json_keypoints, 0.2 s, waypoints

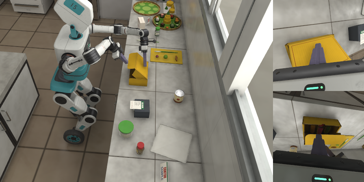R 448 -25 189, 50 19 -84, -4 98 19, 0. L 600 28 126, 11 -43 -90, -4 -90 43, 0. Base. Camera 547 -1502 1434, 0 69 -73, 100 5 5
{"right": {"points": [387.4, -47.7, 290.1, 448.3, -35.1, 186.9, 447.4, -15.5, 190.8]}, "left": {"points": [586.3, 79.9, 233.0, 599.5, 19.1, 129.9, 600.3, 37.2, 121.3]}, "base": [0.0, 0.0, 0.000]}

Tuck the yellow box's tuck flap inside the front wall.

{"right": {"points": [402.0, -5.2, 276.2, 458.5, 10.4, 171.1, 457.7, 29.9, 175.5]}, "left": {"points": [586.3, 80.4, 231.7, 599.3, 19.8, 128.5, 600.1, 37.8, 119.9]}}
